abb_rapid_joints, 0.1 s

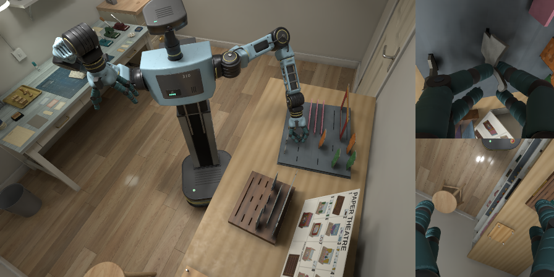R joints -21 147 64 80 -37 115 136, 367 -184 630, 0 0 -100, 0 100 0, 112, tips 19 -66 131, 19 66 131, -19 66 131, -19 -66 131. L joints 80 122 -129 109 -103 16 61, 244 559 65, 46 8 -88, 28 93 23, 0, tips 19 17 132, 19 2 125, -19 -10 131, -19 23 131. Torso joints 830. Base. Camera 998 146 1162, -61 -5 -79, 8 99 -13
T_ROB_R: MoveAbsJ [-21.1,146.8,63.9,80.4,-37.1,115.2,135.9], vmax, fine, tool0;
T_ROB_R: g_MoveTo 111.7;
T_ROB_R: Set_thumb [18.6,-65.9,131.2];
T_ROB_R: Set_index [18.6,65.7,131.2];
T_ROB_R: Set_middle [-18.6,65.7,131.2];
T_ROB_R: Set_ring [-18.6,-65.7,131.2];
T_ROB_L: MoveAbsJ [80.0,122.3,-128.6,109.3,-102.9,15.9,60.6], vmax, fine, tool0;
T_ROB_L: g_MoveTo 0.0;
T_ROB_L: Set_thumb [18.6,17.1,131.5];
T_ROB_L: Set_index [18.6,1.8,125.1];
T_ROB_L: Set_middle [-18.6,-9.6,131.3];
T_ROB_L: Set_ring [-18.6,22.5,131.1];
Set_torso [829.8];
Set_base [0.0,0.0,0.0];

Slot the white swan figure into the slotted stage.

T_ROB_L: MoveAbsJ [78.2,124.6,-124.8,111.6,-100.8,18.1,58.7], vmax, fine, tool0;
T_ROB_L: Set_thumb [18.6,15.3,131.2];
T_ROB_L: Set_index [18.6,4.4,123.5];
T_ROB_L: Set_middle [-18.6,-10.0,131.0];
T_ROB_L: Set_ring [-18.6,22.1,131.1];
Set_base [0.2,-0.1,0.0];
